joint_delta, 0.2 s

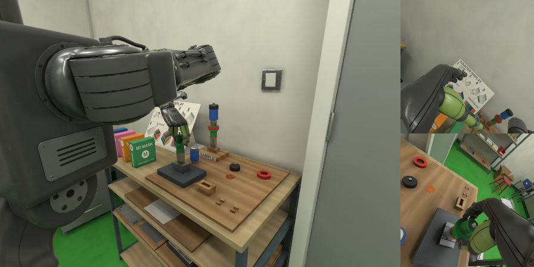R joints 99 4 -113 72 -73 109 3, 464 -78 963, 1 -1 -100, -48 -87 0, 43, tips 15 18 124, 24 76 126, 6 76 125, -10 42 56, -22 42 51. L joints 10 47 34 135 69 -71 86, 429 300 1219, 53 -81 -25, -84 -54 -3, 96, tips 15 12 123, 21 -106 124, 4 -106 125, -13 -107 122, -28 -104 102. Torso joints 444. Base. Camera -175 -440 1213, 88 38 -29, 39 -92 -1

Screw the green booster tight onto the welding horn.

R481504505427589499641486t500503500i500498500m500498500r500499500l501500500 L498498501500500501498500 T501 B500500500
